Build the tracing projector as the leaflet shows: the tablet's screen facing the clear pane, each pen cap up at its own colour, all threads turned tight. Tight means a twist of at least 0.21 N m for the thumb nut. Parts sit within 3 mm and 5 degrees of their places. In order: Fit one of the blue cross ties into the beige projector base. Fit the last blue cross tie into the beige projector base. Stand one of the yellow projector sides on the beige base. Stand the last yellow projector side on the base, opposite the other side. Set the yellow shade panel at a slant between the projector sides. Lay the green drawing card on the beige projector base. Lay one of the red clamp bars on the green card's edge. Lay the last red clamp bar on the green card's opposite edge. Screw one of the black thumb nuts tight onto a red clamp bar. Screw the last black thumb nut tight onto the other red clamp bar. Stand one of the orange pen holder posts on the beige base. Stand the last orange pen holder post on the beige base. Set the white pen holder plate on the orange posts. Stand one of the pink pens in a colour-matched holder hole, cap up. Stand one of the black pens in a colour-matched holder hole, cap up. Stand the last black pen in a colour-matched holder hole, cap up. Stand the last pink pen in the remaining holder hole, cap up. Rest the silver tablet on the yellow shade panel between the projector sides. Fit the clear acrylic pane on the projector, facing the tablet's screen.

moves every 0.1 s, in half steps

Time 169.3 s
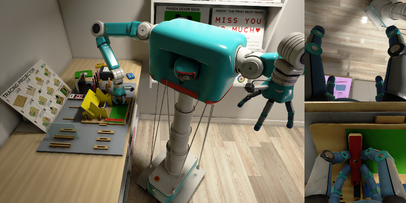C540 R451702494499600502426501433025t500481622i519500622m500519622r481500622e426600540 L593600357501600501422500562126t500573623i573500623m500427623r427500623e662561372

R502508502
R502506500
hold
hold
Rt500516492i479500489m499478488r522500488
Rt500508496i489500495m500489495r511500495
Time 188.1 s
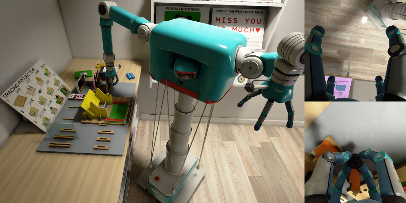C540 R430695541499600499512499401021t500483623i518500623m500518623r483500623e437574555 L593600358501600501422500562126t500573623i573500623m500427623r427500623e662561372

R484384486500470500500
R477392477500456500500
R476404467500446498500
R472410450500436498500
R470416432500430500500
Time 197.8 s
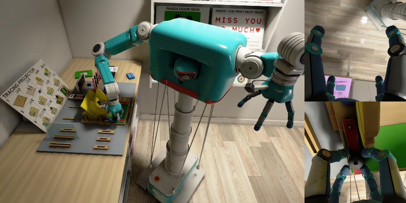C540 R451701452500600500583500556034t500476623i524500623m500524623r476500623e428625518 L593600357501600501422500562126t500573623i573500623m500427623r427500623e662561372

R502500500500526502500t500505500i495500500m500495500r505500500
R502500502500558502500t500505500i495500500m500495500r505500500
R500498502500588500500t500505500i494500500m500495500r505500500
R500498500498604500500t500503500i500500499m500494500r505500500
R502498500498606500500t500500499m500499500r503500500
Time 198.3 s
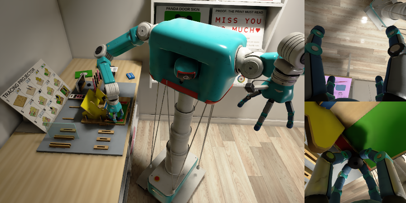C540 R451701452500600500600500499024t500481624i520500624m500519624r482500624e431630520 L593600357501600501422500562126t500573623i573500623m500427623r427500623e662561372

R502498500500608500500t500506497i489500495m500490495r509500496
R500498502500608500500t500512494i481500491m500483491r516500491e529540514
R500498502500608502500t500513494i482500492
R500496502500608502500
R502496502498606500500i484500493
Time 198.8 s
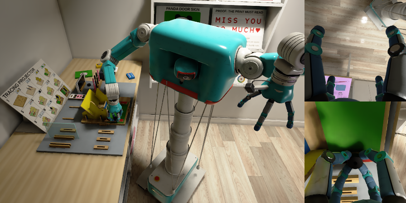C540 R451701452499600500554500416022t500482623i518500623m500517623r483500623e438640524 L593600357501600501422500562126t500573623i573500623m500427623r427500623e662561373

R502496502498606500500
R502496502500608500500
R500496500500608500500
R500496500500608502500
R502496500500608502500
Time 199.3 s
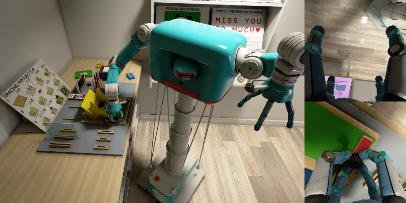C540 R451701452500600500459500409022t500482623i518500623m500517623r483500623e449650525 L593600357501600501422500562126t500573623i573500623m500427623r427500623e662561373

R502496500498608502500i484499492r515499492
R502496500498608502500t500512494i483499491m500484491r516499491
R502496500500606500500i484499493m500485492r515499492
R500496500500606500500t500513493i482499491m500483490r518499490
R500496500500606502500t500515493i480499490m500481489r520499489
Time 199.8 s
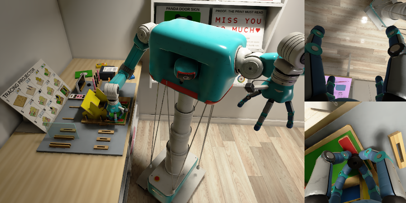C540 R451701453500600500401500485021t500482623i518500623m500517623r483500623e464660523 L593600357501600501422500562126t500573623i573500623m500427623r427500623e662561373

R502496500500606502500t500516492i478499488m500479488r522499488
R502496500500608502500t500511495i484499493m500485493r515499492
R502496500500600502500i484499492r515499492
R502496500500562502500t500513494i482499491m500483491r517499491
R500496500500522500500t500514493i479499489m500480489r519499489
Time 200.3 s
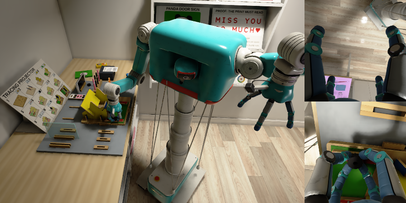C540 R451701452500600500424500565022t500482623i518500623m500517623r483500623e480667517 L593600357501600501422500562126t500573623i573500623m500427623r427500623e662561373

Rt500516491i477499487m500478487r521499487
Rt500511495i484499492m500485492r515499492
Ri484499492r515499492
Ri484499492r515499492
Ri484498492r515498492
R500494500i484498492r515498492
Ri484498492r515498492
Ri484498492m499485492r515498492
Rt500513494i482498491m499483491r518498491
Rt500512494i484498492m499485492r515498492
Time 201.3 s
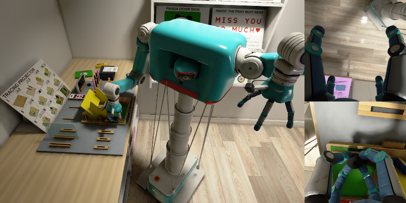C540 R451701452500600500425500566022t500482623i518500623m500517623r483500623e480667516 L593600357501600501422500562126t500573623i573500623m500427623r427500623e662561373

R500494498500498504500t500506498i492499497m500492497r508499497
R502492498499494508500t500499500i499500500m500499500r501500500
R502490498501470508500t500498500i501500500m500501500r499500500
R502492498503428508500t500497499i502500499m500502499r497500499
R500494498505400505500t500496500i503500499m500503499r497500499
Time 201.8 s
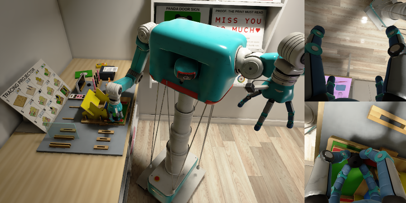C540 R451700452493600500407494535028t500479623i520500623m500520624r480500623e476665519 L593600357501600501422500562126t500573623i573500623m500427623r427500623e662561373

R500498500506390501500i504500500m500503499r497500499e426466527
R500498500508390499500i503500500
R500498500508390501500
R502498500508392499500m500502500r498500500
R502498502508390499500
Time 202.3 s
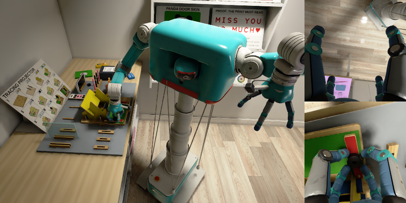C540 R451700452493600500421494439033t500476623i523500623m500523623r477500623e457656524 L593600357501600501422500562126t500573623i573500623m500427623r427500623e662561372

R500498500508390499500
R500498500508390499500i501500500
R500498500508392499500
R500498500506392499500
R500496500506390499500
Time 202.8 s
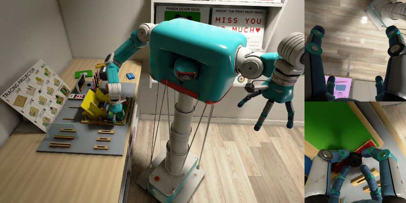C540 R451700452493600499511500401034t500476623i524500623m500524623r476500623e443644524 L593600357501600501422500562126t500573623i573500623m500427623r427500623e662561372

R500496500508388499500
R500498500508388501500
R500498500508390501500
R502498500508390499500
R500498502508392499500
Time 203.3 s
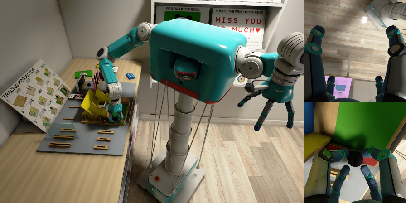C540 R451700452493600500591506459034t500476623i524500623m500524623r476500623e433633520 L593600357501600501422500562126t500573623i573500623m500427623r427500623e662561372

R500498502508392499500
R500496500506390497500
R500496500505388495500
R500498500503390490500
R500498502503414492500
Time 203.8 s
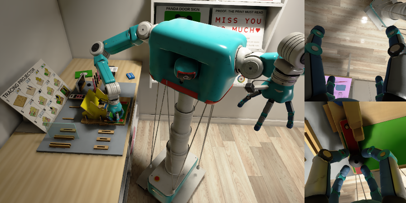C540 R451700452499600499584502555034t500476623i524500623m500524623r476500623e426623516 L593600357501600501422500562126t500573623i573500623m500427623r427500623e662561372

R500498502500458496500
hold
R502498500500498500500
hold
hold
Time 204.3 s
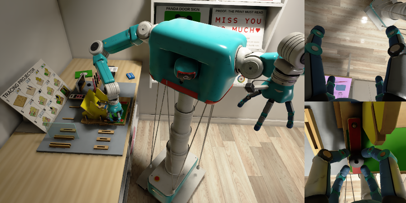C540 R451700452499600499577501563034t500476623i524500623m500524623r476500623e425621515 L593600357501600501422500562126t500573623i573500623m500427623r427500623e662561372

hold
hold
R502498502
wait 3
R498502504500510498500t500506500i496500500m500495500r504500500
R498504504502526496500
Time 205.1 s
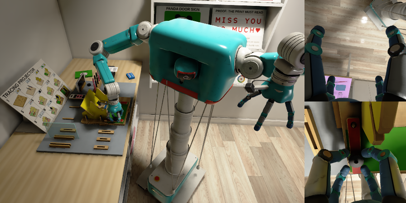C540 R451700452500600499579501561032t500477623i524500623m500523623r476500623e426621515 L593600357501600501422500562126t500573623i573500623m500427623r427500623e662561372

R498502504502558496500i496500500
R500498502500590498500t500501499i496500500m500495500r504500500e516528518
R502498502500604500500i496500500m500497500r504500500
R502498502502608502500i496500501m500500499
R500498500502608500500t500502500i499500500m500498499r501500500
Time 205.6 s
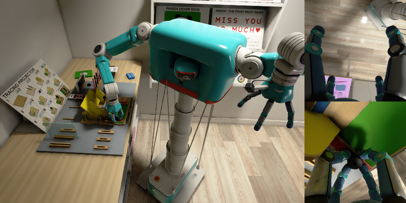C540 R451701453501600500599499488026t500480623i519500624m500519624r480500623e429628519 L593600358501600501422500562126t500573623i573500623m500427623r427500623e662561372

R500498500502608500500t500508497i491500495m500489495r510500495
R500498500502606500500t500513494i483500490m500481491r518500491
R500498502502608500500i484500492m500483492r516500492
R500498502502608502500t500511495i486500493
R500496502502610502500i486500493
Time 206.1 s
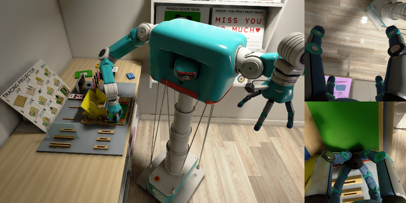C540 R451701452502600500544500410022t500482623i518500622m500518623r482500623e435636523 L593600357501600501422500562126t500573623i573500623m500427623r427500623e662561372

R500496502500608500500
R500496502500606500500i485500492m500483492r516500492
R500496502502608502500t500510495m500484492r515500492
R500496502502610500500t500511495m500483492r516500492
R500496502502608500500
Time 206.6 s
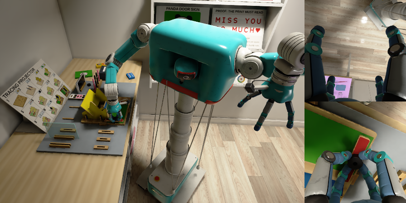C540 R451701452502600500448501415022t500482623i518500622m500518623r482500622e445646525 L593600357501600501422500562126t500573623i573500623m500427623r427500623e662561372

R500496502502608500500t500510495i486500493m500484492r515500493
R500496502502608502500t500512494i483500491m500482491r517500491
R500496502502608502500t500510495i485500493m500484493r515500493
R500496502502608502500t500512494i483500491m500482491r517500491
R500496502502608500500t500511495i485500493m500485493r515500493
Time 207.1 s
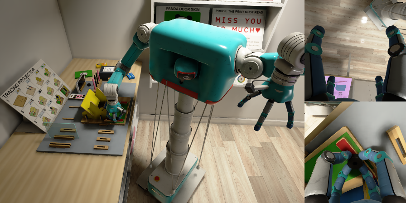C540 R451701452501600500400501498022t500482623i518500622m500517623r482500622e458656524 L593600357501600501422500562126t500573623i573500623m500427623r427500623e662561372

R500496502500608500500
R500496502502600502500
R500496502502564502500
hold
R500496500500504500500t500512494i484500492m500484492r516500492
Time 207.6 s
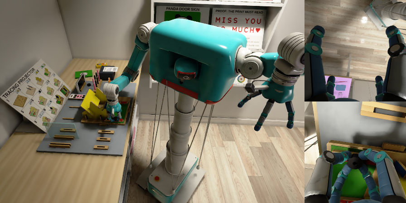C540 R451701453501600500421501562022t500482623i518500622m500517623r482500623e470663521 L593600357501600501422500562126t500573623i573500623m500427623r427500623e662561372

Rt500513493i482500490m500482490r518500490
Rt500515492i480500489m500480489r520500489
R500496500500498502500t500512494i484500492m500484492r517500492
R502492500499494508500t500504499i495500498m500494498r506500498
R502490500499484512500t500499500i501500500m500501500r499500500
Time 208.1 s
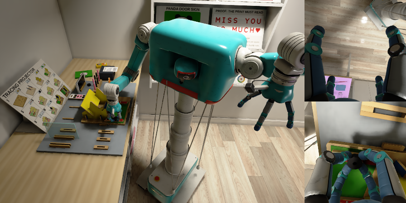C540 R451701452499600500421499561022t500482623i518500623m500518623r482500623e470663521 L593600357501600501422500562126t500573623i573500623m500427623r427500623e662561372

R502492498501448510500t500498500i502500500m500502500r498500500
R502492498503410506500t500497500i503500500m500503500r497500500
R502496500506390503500t500496500i504500500m500503500r497500500e428460515
R500498500508386501500t500497500i503500500m500502499r498500499
R500498500508386499500i502500500m500502500
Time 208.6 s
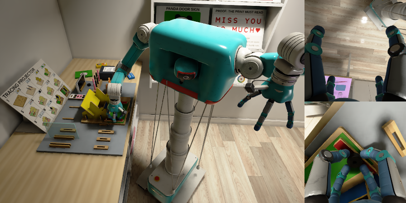C540 R451700452493600500401493488031t500477623i522500623m500522623r478500623e456655525 L593600357501600501422500562126t500573623i573500623m500427623r427500623e662561372

R502498500508386499500i502500500m500502500r499500500
R502498500508388499500
R500498500508388499500t500499500
R500498500508386499500m500501500r499500500
R500498500508388499500
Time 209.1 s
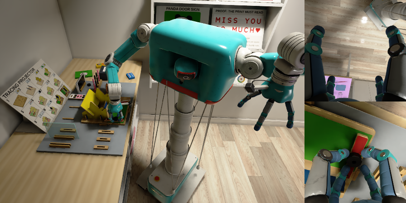C540 R451700452493600500462497407034t500476623i524500623m500523623r476500623e441643524 L593600357501600501422500562126t500573623i573500623m500427623r427500623e662561372

R502496500508388499500
R502496502508386499500
R500498502508386499500
R500498500508388499500
R500498500508386499500
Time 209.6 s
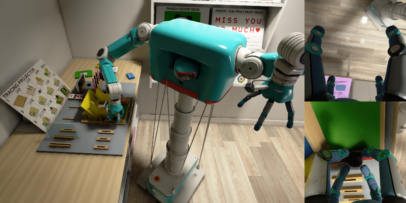C540 R451700452493600500561504421034t500476623i524500623m500524623r476500623e432632520 L593600357501600501422500562126t500573623i573500623m500427623r427500623e662561372

R500498500508388501500
R502498500508386501500
R502496500508386499500
R500496502506388497500
R500498502507386495500
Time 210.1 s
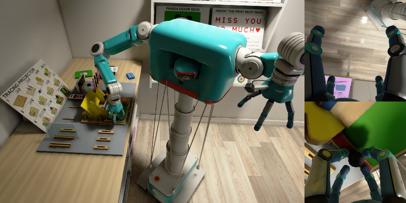C540 R451700452494600500599506514034t500476623i524500623m500524623r476500623e426623515 L593600357501600501422500562126t500573623i573500623m500427623r427500623e662561373

R500498500505386493500
R498498500503394490500
R500498500501434492500
hold
R500496502500496500500
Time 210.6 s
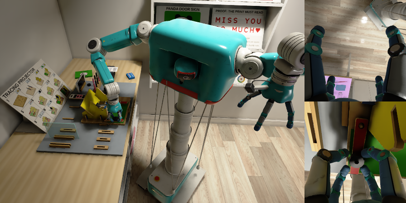C540 R451700452500600500565500576034t500476623i524500623m500524623r476500623e423616512 L593600357501600501422500562126t500573623i573500623m500427623r427500623e662561373

R500496502
R500498500500502500500t500504500i497500500m500496500r504500500
R500500502500510500500t500505500i496500500m500495500
R500500504500524500500t500505500m500495500r504500500
R500500504500560500500t500505500i496500500m500495500r505500500
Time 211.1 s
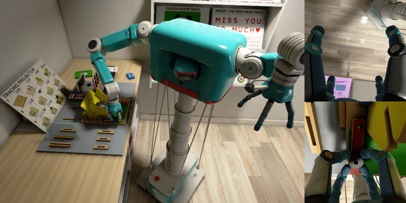C540 R450700453500600500571500570027t500480623i521500623m500521623r479500623e423617513 L593600357501600501422500562126t500573623i573500623m500427623r427500623e662561372

R500498504500592500500t500505500i496500500m500500499
R500498502500608500500t500501500i496500500m500501500r505500500
R500498502500610502500t500500499i498500500r500500499
R502498502500610502500t500507496i492500496m500489496r509500495
R502498500500612500500t500513494i484500492m500481492r518500491
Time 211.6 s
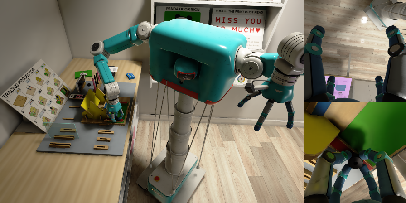C540 R450701453499600500599501484024t500482623i518500623m500520623r480500623e427623517 L593600357501600501422500562126t500573623i573500623m500427623r427500623e662561372

R500498500500612500500t500517491i478500487m500475487r524500487
R500496500498610500500t500514493i482500490m500480490r520500490
R500496500498612502500t500511495i485500493m500484493r516500493
R500496500500612502500
R500496500500612500500m500483492r516500492
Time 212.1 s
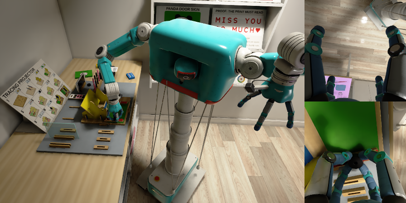C540 R451701453499600500537500407022t500483623i517500623m500519623r482500623e432632521 L593600358501600501422500562126t500573623i573500623m500427623r427500623e662561373

R498498500498612500500
R498498500498612502500
R498496500500612502500t500512494i484500491r517500491
R498496500500610500500t500514493i481500490m500480490r519500490
R498496502500610500500t500515492i479500488m500478488r521500488
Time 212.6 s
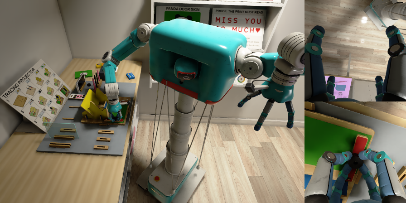C540 R451701453500600500439500421021t500483623i518500623m500518623r482500623e440641525 L593600357501600501422500562126t500573623i573500623m500427623r427500623e662561373

R498496502500612502500t500516492r522500488
R498496502500612502500
R498496502500612502500
R498496502500612502500
R498496504500612502500
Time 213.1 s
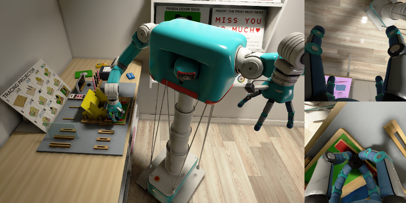C540 R451701453500600500401500512021t500483623i517500623m500518623r483500623e453653525 L593600357501600501422500562126t500573623i573500623m500427623r427500623e662561373

R498496504500604502500
R498496504500564502500
R498496504502524502500
Ri479499488r521499488
hold
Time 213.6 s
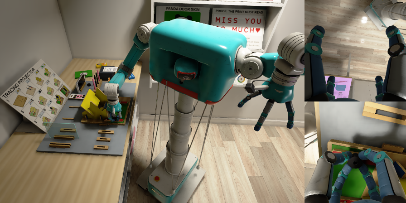C540 R451701453500600500419500558021t500483623i517500623m500518623r483500623e461658524 L593600357501600501422500562126t500573623i573500623m500427623r427500623e662561373

R498496504500498502500t500512494i483499491m500483491r517499491
R498494504499494506500t500504499i494500498m500494498r506500498
R498494504501484508500t500499500i501500500m500501500r499500500
R498494502503446508500t500498500i502500500m500502500r498500500
R498496502505406507500t500497499i503500499m500503499r497500499e441460505
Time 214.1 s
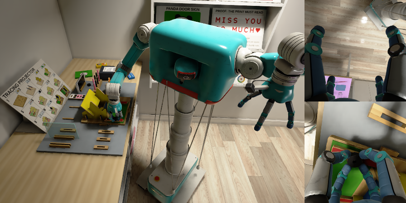C540 R450700453495600500406495535026t500479624i519500623m500519623r480500623e458656525 L593600357501600501422500562126t500573623i573500623m500427623r427500623e662561373

R500498500508384503500t500497499i504500500m500505500r496500500
R500498500508380501500t500497499i504500500r496500500
R502496500508380499500t500497499
R502496500508384499500t500499500
R502498500508384497500
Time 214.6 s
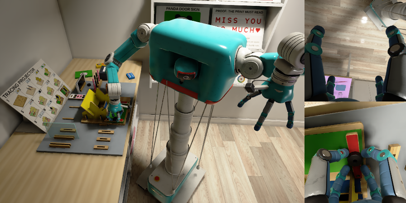C540 R450700453493600501426495433034t500476623i524500623m500524623r476500623e442644524 L593600357501600501422500562126t500573623i573500623m500427623r427500623e662561372

R500498500508384497500
R500498500508384499500
R502498500506386499500
R502498500508386499500
R500498502508386499500
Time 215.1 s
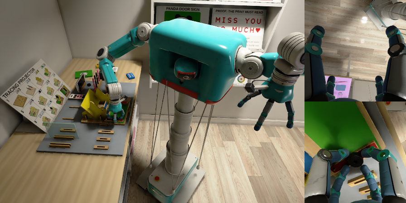C540 R450700453493600500523502403034t500476623i524500623m500524623r476500623e433633520 L593600358501600501422500562126t500573623i573500623m500427623r427500623e662561372

R500496500508384499500
R500496500508382499500
R500498500508384499500
R502498500508386499500
R502498500508386499500
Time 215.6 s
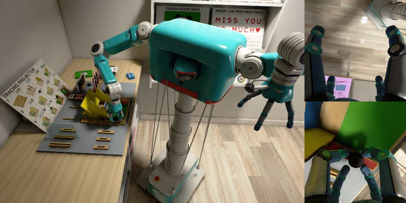C540 R450700453493600500596507474034t500476623i524500623m500524623r476500623e426623515 L593600357501600501422500562126t500573623i573500623m500427623r427500623e662561372

R500498500508384499500
R500498502506384497500
R500496502507386495500
R500496502505384493500
R500498500503392490500
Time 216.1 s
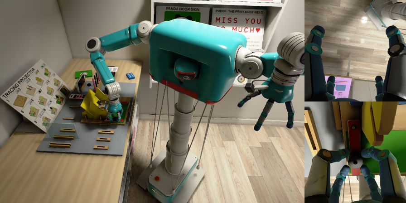C540 R450700453497600500569502572034t500476623i524500623m500524623r476500623e422615511 L593600357501600501422500562126t500573623i573500623m500427623r427500623e662561372

R500498500501432492500
R500498500500474496500
hold
hold
R504500502500510500500t500504500i496500500m500496500r504500500
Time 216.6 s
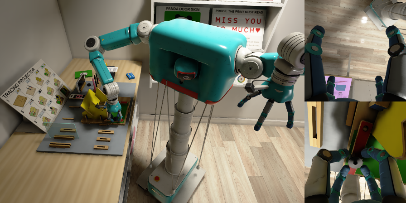C540 R450700453500600500554500584034t500476623i524500623m500524623r476500623e422612509 L593600357501600501422500562126t500573623i573500623m500427623r427500623e662561372

R504500502500526500500t500505500m500495500r505500500
R504500502500560500500t500505500i496500500m500495500r505500500
R502498500498594502500t500505500i495500500m500495500r505500500
R500498502500610502500t500501500i495500500m500495500r505500500
R500498502500614500500i495500500m500499500r505500500
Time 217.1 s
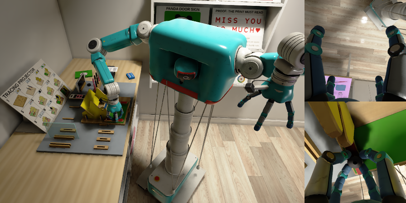C540 R451701453500600500596500528025t500481624i519500624m500519624r481500624e423617513 L593600357501600501422500562126t500573623i573500623m500427623r427500623e662561372

R500498502500616500500t500505498i495500498m500493497r506500497
R500498502500616500500t500512495i487500493m500485492r515500492
R500498500500614500500t500517491i479500487m500477487r523500486
R500498500500614502500t500517491i479500487m500477486r523500486
R500498502500616502500m500477487
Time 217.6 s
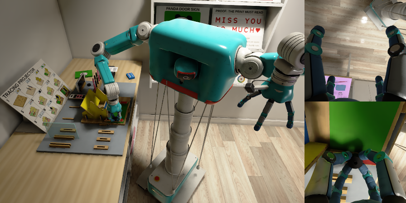C540 R451701453500600500571500429021t500483623i517500622m500517623r482500623e427624517 L593600357501600501422500562126t500573623i573500623m500427623r427500623e662561372

R500496502498614500500r522500487
R500496502500614500500t500515492
R500496502500614500500
R500496502500614502500
R500496502500614502500
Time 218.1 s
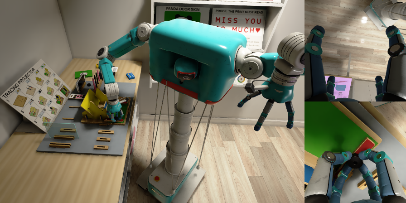C540 R451701453500600500473500404021t500483623i517500622m500517623r483500623e433633522 L593600357501600501422500562126t500573623i573500623m500427623r427500623e662561372

R500496502500614500500
R500496502500614500500e527532511
R500496502500616502500
R500496502500614502500
R500496502500614502500
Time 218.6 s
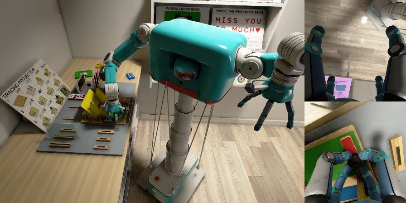C540 R451701453500600500403500476021t500483623i517500622m500517623r483500623e441643525 L593600357501600501422500562126t500573623i573500623m500427623r427500623e662561372

R500496502500614502500
R500496502498614502500
R500496502498606502500e544534503
R500496504500566500500
R500496502500524500500
